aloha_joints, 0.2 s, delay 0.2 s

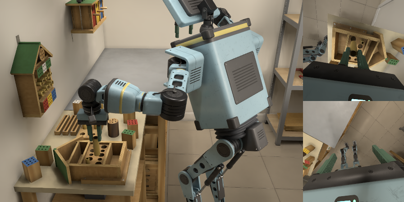R joints 131 37 -67 110 -65 115 -99, 398 -166 1174, 0 0 -100, 0 -100 0, 110. L joints 118 134 -85 102 -90 97 -79, 93 699 973, 0 0 -100, 73 69 0, 23. Torso joints 420. Base. Camera -836 1251 1665, 66 -61 -45, -68 -73 -1
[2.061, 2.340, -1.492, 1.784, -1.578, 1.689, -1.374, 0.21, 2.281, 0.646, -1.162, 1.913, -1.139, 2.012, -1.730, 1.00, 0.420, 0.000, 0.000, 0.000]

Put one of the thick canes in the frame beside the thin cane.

[2.066, 2.348, -1.524, 1.779, -1.589, 1.662, -1.388, 0.01, 2.281, 0.646, -1.161, 1.913, -1.140, 2.012, -1.730, 1.00, 0.420, 0.000, 0.000, 0.000]
